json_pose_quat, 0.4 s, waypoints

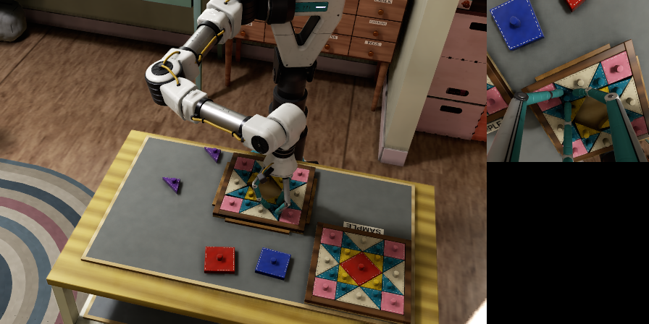R 586 -165 859, 0 0 -100, -96 -27 0, 23, tips 0 -18 199, 15 9 200, -16 9 199. Base. Camera 1579 -434 1992, -71 13 -69, 13 99 5
{"arm": {"position": [0.586, -0.165, 0.859], "rotation": [0.001, 0.797, -0.604, -0.001], "gripper": 0.023, "thumb": [0.000, -0.018, 0.199], "index": [0.015, 0.009, 0.200], "middle": [-0.016, 0.009, 0.199]}, "base": [0.000, 0.000, 0.000]}

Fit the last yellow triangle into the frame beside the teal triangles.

{"arm": {"position": [0.586, -0.165, 0.891], "gripper": 0.021, "thumb": [0.000, -0.017, 0.199], "middle": [-0.015, 0.009, 0.200]}}
